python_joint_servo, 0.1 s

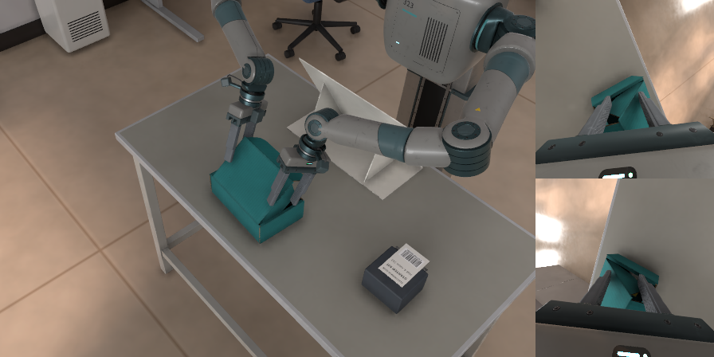R joints 92 45 -108 113 -118 65 -22, 649 -220 120, 39 4 -92, -91 -14 -39, 63. L joints 89 19 -103 98 -114 66 -27, 677 -4 120, 36 -14 -92, 84 -37 39, 63. Torso joints 757. Base. Camera 1396 643 1285, -48 -47 -75, -71 71 1
right.servo_j([1.607, 0.780, -1.881, 1.972, -2.058, 1.141, -0.377])
right.gripper.move(0.063)
left.servo_j([1.552, 0.331, -1.794, 1.706, -1.996, 1.153, -0.480])
left.gripper.move(0.063)
torso.move(0.757)
base.move(0.000, 0.000, 0.000)

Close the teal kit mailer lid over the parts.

right.servo_j([1.632, 0.763, -1.883, 1.909, -1.903, 1.145, -0.470])
right.gripper.move(0.062)
left.servo_j([1.561, 0.340, -1.768, 1.648, -1.863, 1.196, -0.562])
